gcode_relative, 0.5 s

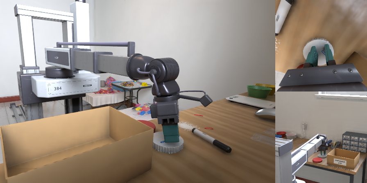R 796 83 35, 21 7 -98, 61 -79 7, 23. Camera 1084 -286 265, -75 62 -23, 63 78 4

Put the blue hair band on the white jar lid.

G91 G1 X-0.1 Y0.2 Z-0.3 A0.0 B0.0 C0.0 S16.0
